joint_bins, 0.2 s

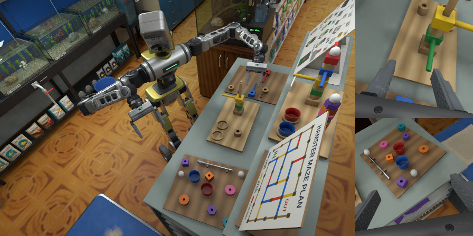R joints 100 85 -70 132 -107 77 48, 434 -320 245, 77 0 -64, 0 -100 0, 110. L joints 91 87 -89 103 -52 57 -52, 452 324 137, 40 -65 -65, -85 -53 1, 56. Torso joints 365. Base. Camera 1071 -462 1010, -60 27 -75, 55 82 -16

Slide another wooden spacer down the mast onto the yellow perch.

128 128 128 128 128 128 128 255 118 138 125 112 140 129 101 129 128 128 128 128
